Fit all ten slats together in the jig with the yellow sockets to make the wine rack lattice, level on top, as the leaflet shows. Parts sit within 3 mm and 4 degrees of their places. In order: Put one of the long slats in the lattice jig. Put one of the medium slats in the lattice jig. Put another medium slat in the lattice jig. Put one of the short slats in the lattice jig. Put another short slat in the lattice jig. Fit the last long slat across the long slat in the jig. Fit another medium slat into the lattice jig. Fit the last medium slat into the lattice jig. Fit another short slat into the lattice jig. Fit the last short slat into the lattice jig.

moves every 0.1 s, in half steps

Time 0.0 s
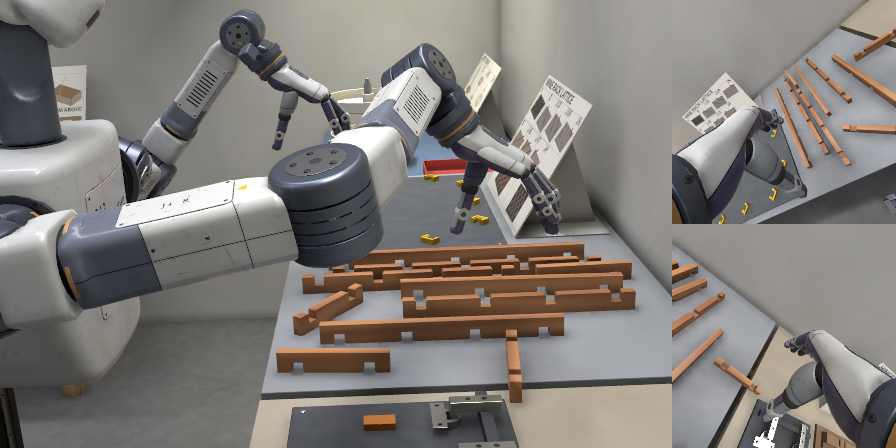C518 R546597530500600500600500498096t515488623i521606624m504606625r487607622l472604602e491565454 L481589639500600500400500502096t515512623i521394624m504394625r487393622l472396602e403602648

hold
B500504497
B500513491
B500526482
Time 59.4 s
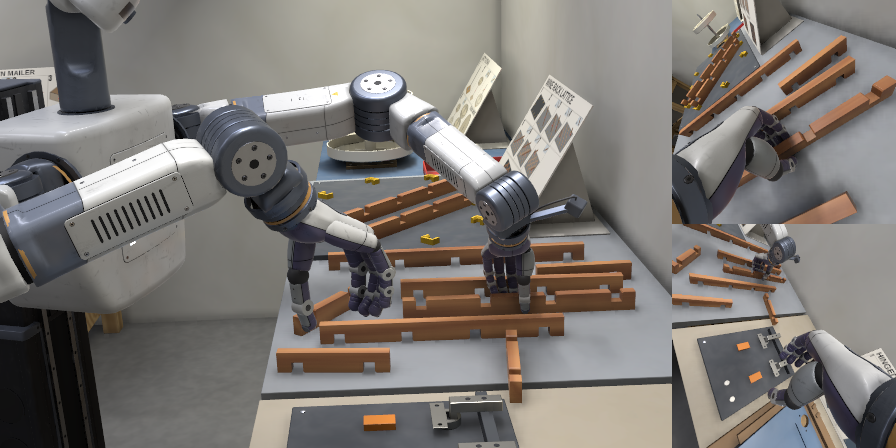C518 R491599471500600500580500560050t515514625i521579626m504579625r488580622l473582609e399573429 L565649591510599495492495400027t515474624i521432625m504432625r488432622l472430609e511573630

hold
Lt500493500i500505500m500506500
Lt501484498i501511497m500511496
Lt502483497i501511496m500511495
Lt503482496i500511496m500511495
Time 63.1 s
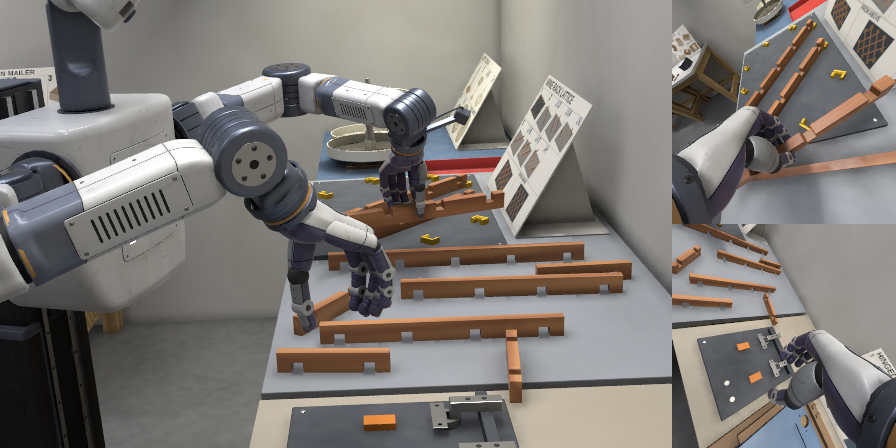C518 R491599471500600500580500560050t515514625i521579626m504579625r488580622l473582609e399573429 L527629663513599495524492403010t516466625i522440623m504441622r488432622l472430609e467575695

L482500551500492500500
L487500542500494500500
L487498542502494501500
L486500544500494500500
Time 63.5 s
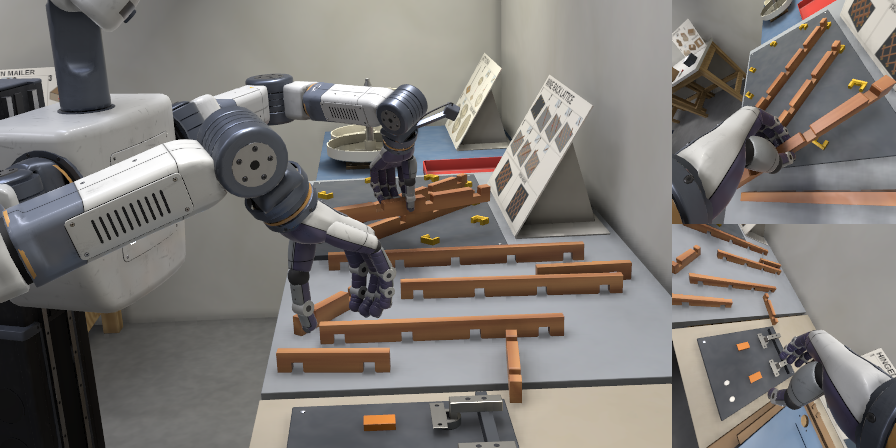C518 R491599470500600500580500560050t515514625i521579626m504579625r488580622l473582609e399573429 L524629672512599495529492405010t516466625i522440623m504441622r488432622l472430609e459580699

L481500565500492500500
L475500599500488500500e434524523
L470498625500484500500
L470498636501484498500
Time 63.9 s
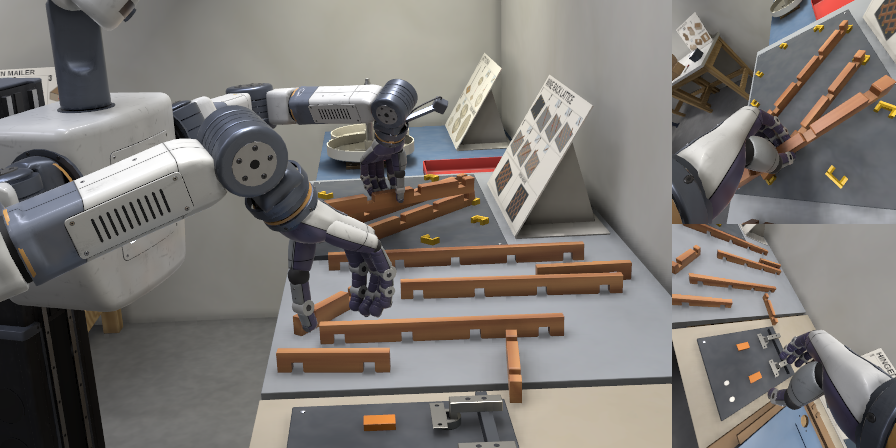C518 R491599471500600500580500560050t515514625i521579626m504579625r488580622l473582609e399573429 L519629691513599496536491407010t516466625i522440623m504441622r488432622l472430609e447584703

L475500634501484498500
L482500634501484498500
L486500633501484498500
L490498635501484498500
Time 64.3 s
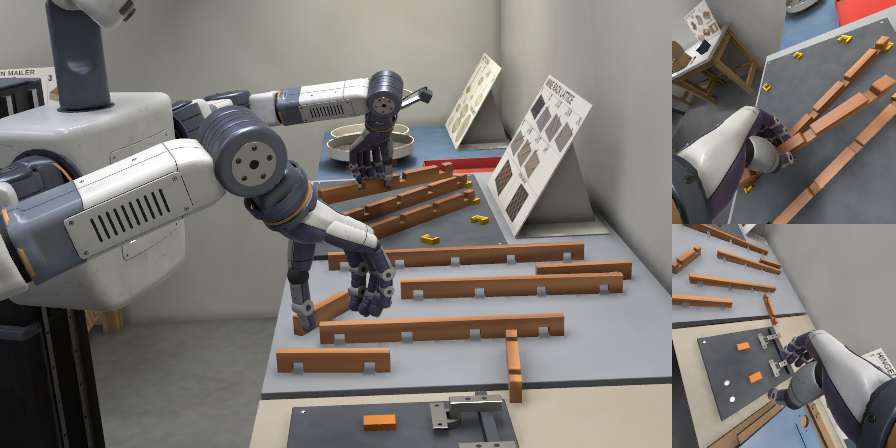C518 R491599471500600500580500560050t515514625i521579626m504579625r488580622l473582609e399573429 L515629718514599497546490412010t516466625i522440623m504441622r488432622l472430609e438587704

L494498636500484500500e504500499
L500500636501484498500e518496498
L507502634501484498500e538490495
L511506636501484498500
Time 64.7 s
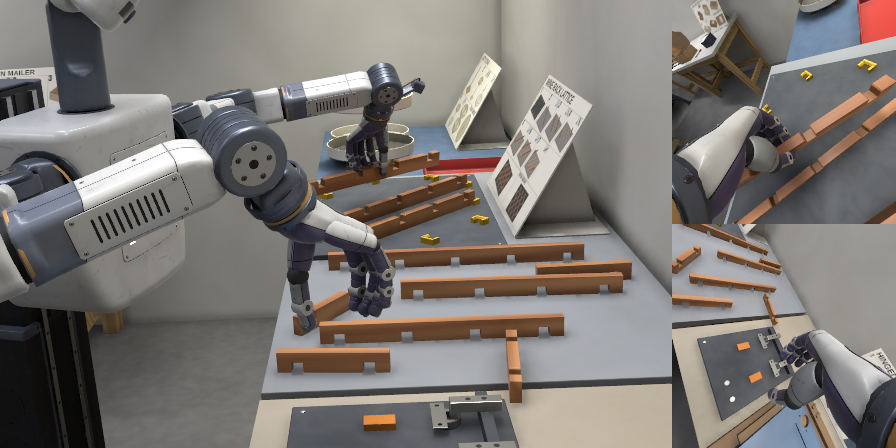C518 R491599471500600500580500560050t515514625i521579626m504579625r488580622l473582609e399573429 L514629746515599497556489418010t516466625i522440623m504441622r488432622l472430609e441586704

L514512620501486498500
L513524600501488498500
L512532566503492499500
L507540532
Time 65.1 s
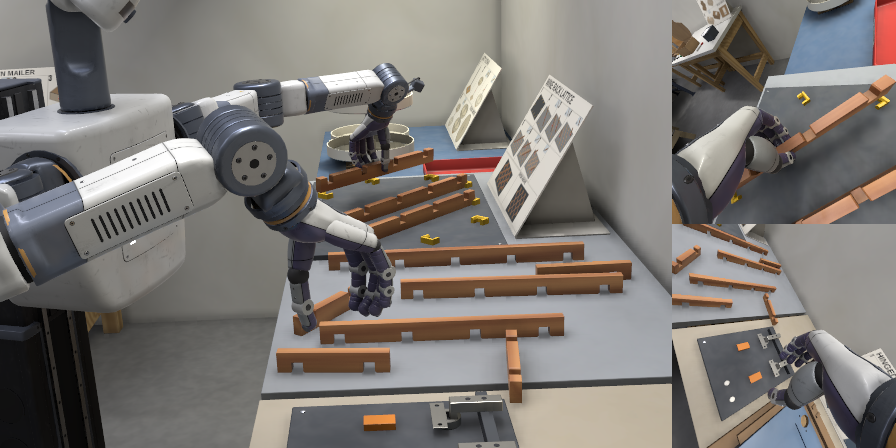C518 R491599471500600500580500560050t515514625i521579626m504579625r488580622l473582609e399573429 L515634766515599497563488423010t516466625i522440623m504441622r488432622l472430609e455581700

L505536508
L502524501
L503510499
hold
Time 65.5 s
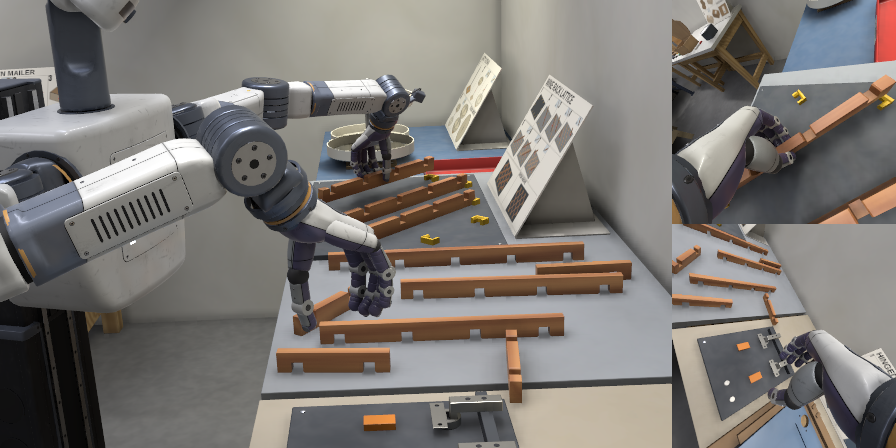C518 R491599471500600500580500560050t515514625i521579626m504579625r488580622l473582609e399573429 L516639768516599499563489423010t516466625i522440623m504441622r488432622l472430609e457581700

hold
hold
hold
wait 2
L499498497
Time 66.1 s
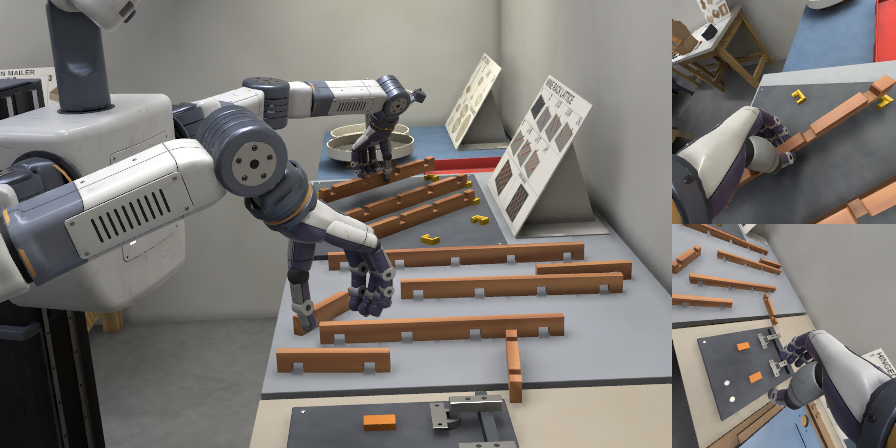C518 R491599471500600500580500560050t515514625i521579626m504579625r488580622l473582609e399573429 L516639767516599499563489423010t516466625i522440623m504441622r488432622l472430609e457581700

hold
hold
hold
L500500500498500499500
L499502502495500496500
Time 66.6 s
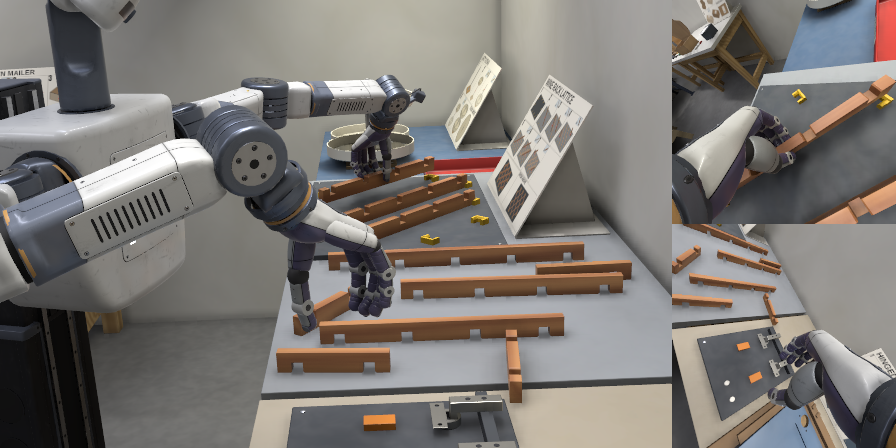C518 R491599471500600500580500560050t515514625i521579626m504579625r488580622l473582609e399573429 L516639767516599498563489423010t516466625i522440623m504441622r488432622l472430609e456581700

L497504501492500493500
L497504501492500493500
L498504499494498494500
L500506500
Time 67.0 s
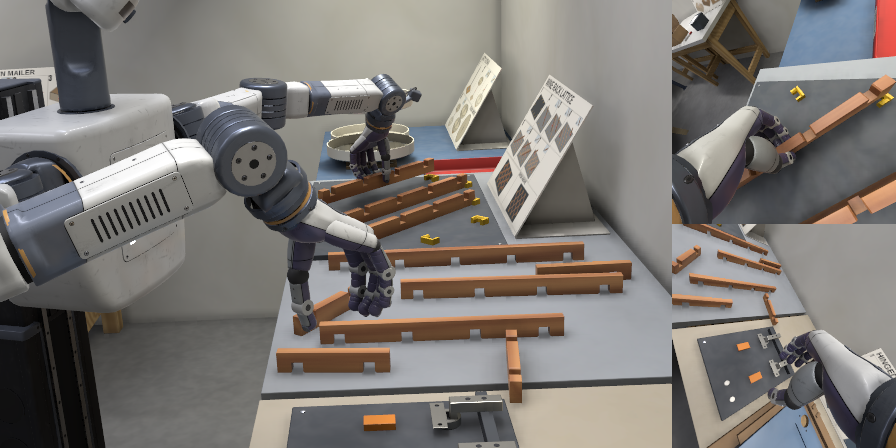C518 R491599471500600500580500560050t515514625i521579626m504579625r488580622l473582609e399573429 L516640767520598493562482424010t516466625i522440623m504441622r488432622l472430609e455581700

L500510500
L500510500
L500510500
L500510500
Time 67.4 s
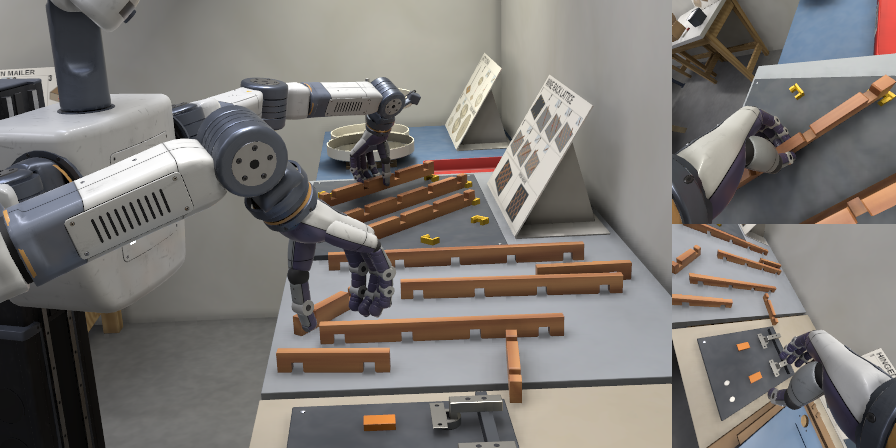C518 R491599471500600500580500560050t515514625i521579626m504579625r488580622l473582609e399573429 L516642767521598493563481424010t516466625i522440623m504441622r488432622l472430609e456582700

L500510500
L500510500
L500510500
L500510500
